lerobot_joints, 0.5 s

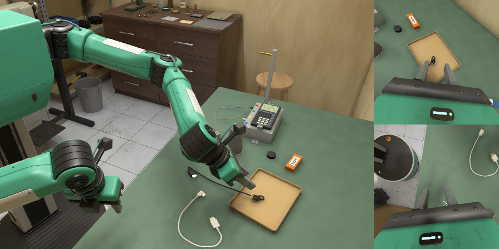R joints 76 24 -73 85 -89 89 -63, 625 -38 933, -12 30 -95, 85 52 6, 40. L joints 79 23 -82 64 -144 87 91, 834 274 909, 46 51 -73, 75 -66 0, 40. Torso joints 593. Camera 1063 -295 1501, -50 65 -57, 79 61 0
{"right_j1.pos": 76.4, "right_j2.pos": 24.5, "right_j3.pos": -72.6, "right_j4.pos": 85.3, "right_j5.pos": -88.7, "right_j6.pos": 89.0, "right_j7.pos": -63.4, "right_grip.pos": 36, "left_j1.pos": 78.6, "left_j2.pos": 23.3, "left_j3.pos": -82.5, "left_j4.pos": 63.8, "left_j5.pos": -144.2, "left_j6.pos": 87.3, "left_j7.pos": 90.6, "left_grip.pos": 37, "t1.pos": 592.8}

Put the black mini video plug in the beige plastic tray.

{"right_j1.pos": 76.4, "right_j2.pos": 24.5, "right_j3.pos": -72.6, "right_j4.pos": 85.3, "right_j5.pos": -88.7, "right_j6.pos": 89.0, "right_j7.pos": -63.4, "right_grip.pos": 36, "left_j1.pos": 80.1, "left_j2.pos": 23.6, "left_j3.pos": -81.9, "left_j4.pos": 66.7, "left_j5.pos": -143.3, "left_j6.pos": 90.8, "left_j7.pos": 90.9, "left_grip.pos": 37, "t1.pos": 592.8}
